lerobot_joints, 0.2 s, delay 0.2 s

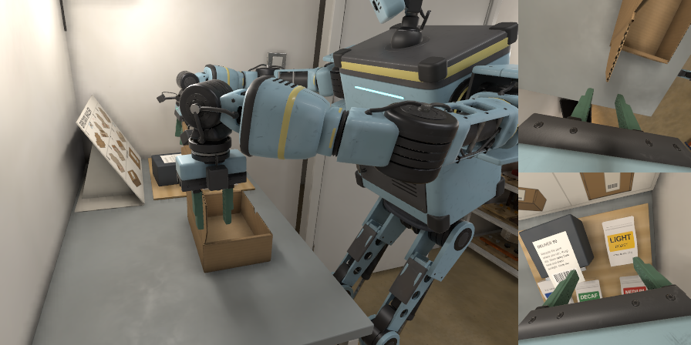R joints 92 69 -69 72 82 -80 4, 533 -573 929, 16 0 -99, -3 -100 0, 98. L joints 109 18 -81 60 85 -97 -49, 617 144 989, -4 1 -100, -100 2 4, 40. Torso joints 446. Base. Camera 770 657 1301, -39 -84 -38, -91 40 5
{"right_j1.pos": 91.9, "right_j2.pos": 68.9, "right_j3.pos": -69.4, "right_j4.pos": 72.0, "right_j5.pos": 82.3, "right_j6.pos": -80.2, "right_j7.pos": 3.8, "right_grip.pos": 89, "left_j1.pos": 109.3, "left_j2.pos": 17.7, "left_j3.pos": -81.4, "left_j4.pos": 60.2, "left_j5.pos": 84.8, "left_j6.pos": -97.4, "left_j7.pos": -48.9, "left_grip.pos": 36, "t1.pos": 445.7, "forward.pos": 0.0, "left.pos": 0.0, "turn_left.pos": 0.0}

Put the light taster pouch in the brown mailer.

{"right_j1.pos": 90.1, "right_j2.pos": 67.0, "right_j3.pos": -68.0, "right_j4.pos": 60.0, "right_j5.pos": 83.1, "right_j6.pos": -76.0, "right_j7.pos": -6.5, "right_grip.pos": 89, "left_j1.pos": 109.7, "left_j2.pos": 16.7, "left_j3.pos": -81.3, "left_j4.pos": 57.8, "left_j5.pos": 84.7, "left_j6.pos": -97.3, "left_j7.pos": -53.5, "left_grip.pos": 36, "t1.pos": 445.7, "forward.pos": -0.2, "left.pos": 0.1, "turn_left.pos": 0.0}
